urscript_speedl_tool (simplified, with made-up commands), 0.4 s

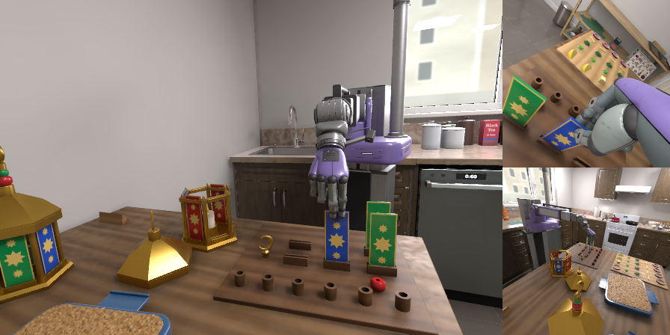R 171 207 543, 0 100 0, -31 0 -95, 2, tips 15 39 123, 24 56 122, 6 56 124, -9 31 78, -19 32 70. Base. Camera 1200, -1 19 98, 100 6 0

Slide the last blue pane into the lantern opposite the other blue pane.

speedl(in_tool([0.000, 0.000, 0.000, 0.00, 0.00, 0.00]), a=5)
rq_move(255)
set_thumb([0.025, 0.126, -0.104])
set_index([-0.013, -0.062, -0.031])
set_middle([-0.009, -0.078, -0.049])
set_ring([0.003, -0.002, -0.009])
set_little([0.004, -0.003, -0.011])
set_base([0.000, 0.000, 0.000])
